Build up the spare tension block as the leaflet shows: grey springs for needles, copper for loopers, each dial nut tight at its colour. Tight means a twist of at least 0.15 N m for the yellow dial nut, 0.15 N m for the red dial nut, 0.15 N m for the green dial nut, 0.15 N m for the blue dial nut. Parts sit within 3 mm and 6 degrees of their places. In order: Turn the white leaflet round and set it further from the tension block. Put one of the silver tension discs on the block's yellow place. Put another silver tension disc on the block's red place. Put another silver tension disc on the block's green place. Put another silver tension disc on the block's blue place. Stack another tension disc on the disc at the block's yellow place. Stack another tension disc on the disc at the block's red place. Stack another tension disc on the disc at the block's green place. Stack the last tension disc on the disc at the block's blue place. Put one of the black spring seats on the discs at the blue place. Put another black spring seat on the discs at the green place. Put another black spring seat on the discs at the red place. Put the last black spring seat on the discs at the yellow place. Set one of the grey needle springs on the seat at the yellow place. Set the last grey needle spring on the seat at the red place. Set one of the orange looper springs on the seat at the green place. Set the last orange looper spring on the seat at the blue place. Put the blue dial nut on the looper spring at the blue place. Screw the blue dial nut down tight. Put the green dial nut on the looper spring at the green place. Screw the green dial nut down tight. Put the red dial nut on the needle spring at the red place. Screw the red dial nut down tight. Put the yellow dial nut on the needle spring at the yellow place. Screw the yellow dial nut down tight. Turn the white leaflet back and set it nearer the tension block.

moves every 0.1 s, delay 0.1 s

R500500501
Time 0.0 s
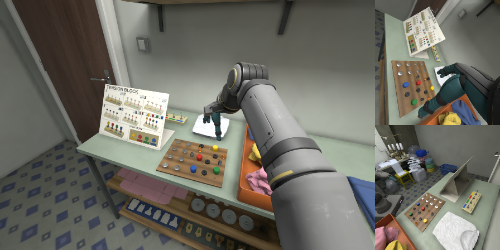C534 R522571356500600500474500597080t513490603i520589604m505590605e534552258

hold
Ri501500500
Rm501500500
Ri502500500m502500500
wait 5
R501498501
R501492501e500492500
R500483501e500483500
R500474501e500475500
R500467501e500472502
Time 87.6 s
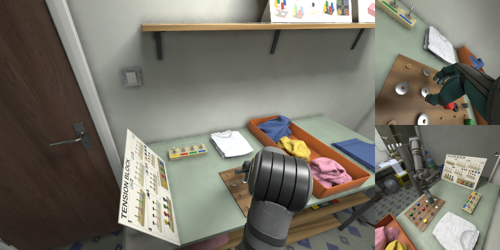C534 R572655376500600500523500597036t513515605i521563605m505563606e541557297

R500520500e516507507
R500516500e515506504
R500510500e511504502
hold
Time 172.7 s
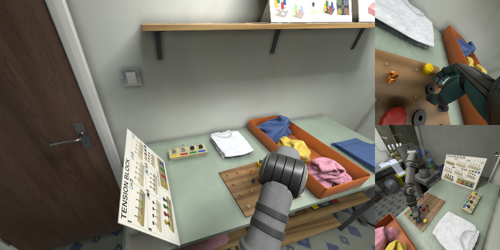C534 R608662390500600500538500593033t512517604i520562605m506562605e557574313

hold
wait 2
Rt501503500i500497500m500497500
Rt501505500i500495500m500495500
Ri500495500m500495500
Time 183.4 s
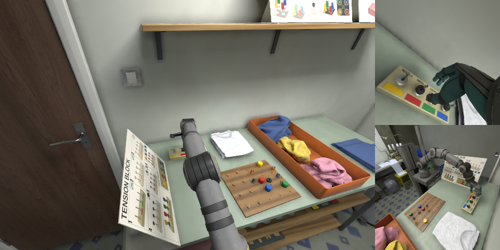C534 R500643425500600500497500600032t512517605i520562606m505561606e512581322

R565489471500512500500m501501500
R566496470499512500500
R567498470499512500500
R567500470499513500500
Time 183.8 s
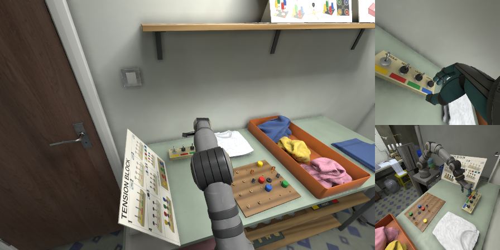C534 R520638416500600501510499599033t512516605i520562606m505562606e517570314

R567500470499513500500
R567500470499512499500
R566500470499512499500
R566500470500512500500
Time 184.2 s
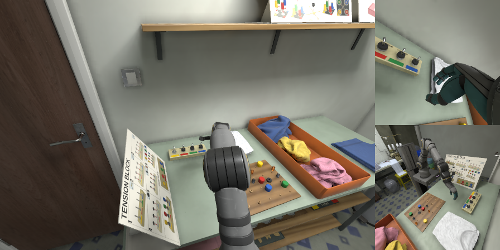C534 R539638407500600500523500597033t512516605i520562606m506563606e523563308

R566499470500512500500
R566499470500512500500
R567500470499512500500
R566500470499513500500
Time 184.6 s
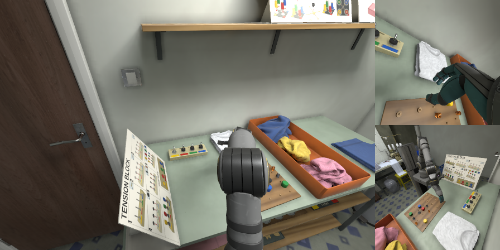C534 R563638396500600501537500593033t512516605i520562606m506563606e529560304

R566500471500513500500
R566500471500512499500
R565502471500512499500e516503501
R560510473500511500500
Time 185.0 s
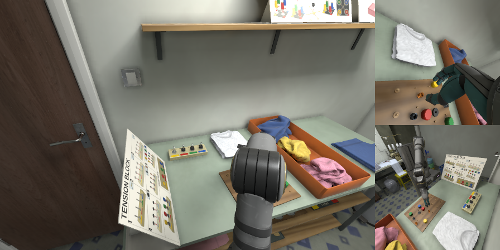C534 R582638387500600500548500588033t512516605i520562606m506563606e535559302

R551520477500511500500
R537529484500509500500
R524534490499507499500
R512531495
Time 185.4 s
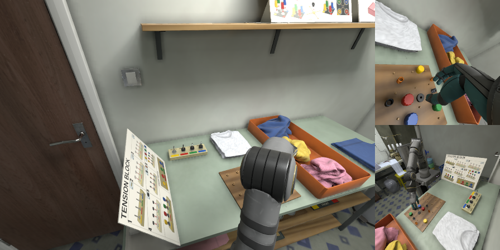C534 R602643378500600500560500580033t512516605i520562606m506563606e541561304

R505525497
R502516499
hold
hold
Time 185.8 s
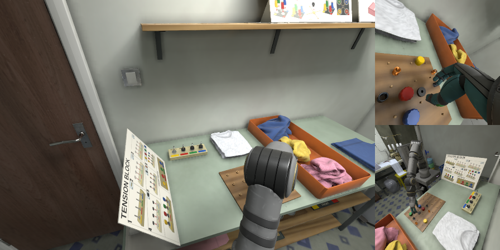C534 R605652376500600500563500578033t512516605i520562606m506563606e544563307

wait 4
R499500501
hold
hold
R499500500
hold
hold
hold
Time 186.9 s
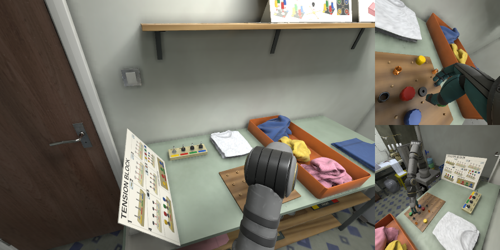C534 R605653376500600500563500578033t512516605i520562606m506563606e544563307

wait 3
R500510501
R500519502
R500526502
R500525502
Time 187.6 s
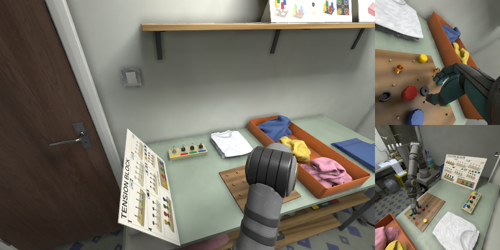C534 R605656377500600499563500578033t512516605i520562606m506563606e545564308

R500522501
R500517501
R500511500
hold
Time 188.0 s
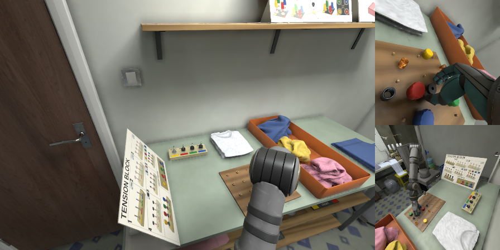C534 R605663377500600499563500578033t512516605i520562606m506563606e548567310

hold
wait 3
Rt501506500i500494500m500494500
hold
Rt500506500i500494500m500494500
